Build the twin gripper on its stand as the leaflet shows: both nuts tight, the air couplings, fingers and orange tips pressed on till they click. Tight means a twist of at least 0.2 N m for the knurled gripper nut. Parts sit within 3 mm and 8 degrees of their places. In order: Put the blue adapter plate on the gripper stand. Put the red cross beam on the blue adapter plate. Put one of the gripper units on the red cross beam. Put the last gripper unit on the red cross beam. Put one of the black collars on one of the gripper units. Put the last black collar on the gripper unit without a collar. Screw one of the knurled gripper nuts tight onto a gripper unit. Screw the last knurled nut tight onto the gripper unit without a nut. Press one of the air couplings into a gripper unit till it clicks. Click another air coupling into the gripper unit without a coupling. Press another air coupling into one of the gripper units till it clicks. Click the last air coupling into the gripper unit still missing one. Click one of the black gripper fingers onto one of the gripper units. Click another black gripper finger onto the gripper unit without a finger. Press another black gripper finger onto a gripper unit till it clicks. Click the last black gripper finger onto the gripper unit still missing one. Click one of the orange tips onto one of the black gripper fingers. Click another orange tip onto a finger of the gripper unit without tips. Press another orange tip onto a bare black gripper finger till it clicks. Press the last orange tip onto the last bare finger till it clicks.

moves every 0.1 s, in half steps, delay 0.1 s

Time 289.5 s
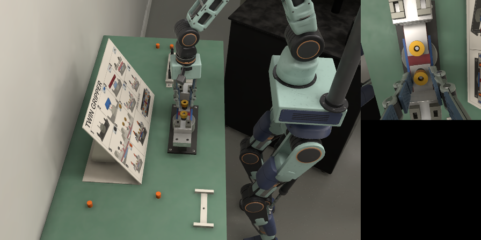C547 R510755515501600500404501473033e566620530

R500500500500396500500
R500500500498396499500
R500500500498398499500
R500500500500404500500
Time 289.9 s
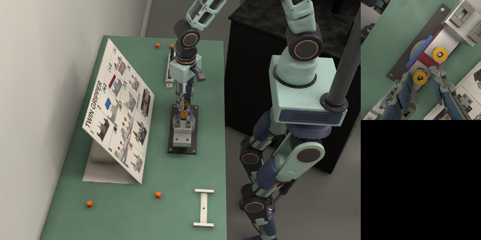C547 R510755515500600500452500412033e565621535

R500500500500440500500
R500500500500480500500
hold
R500500500500500500485
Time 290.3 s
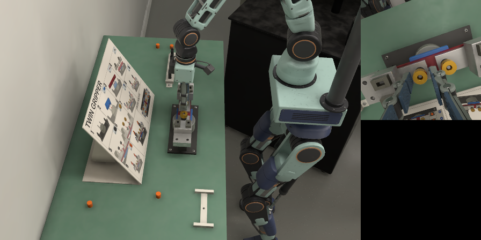C547 R509755515500600500487500401033e565621536

hold
hold
hold
hold
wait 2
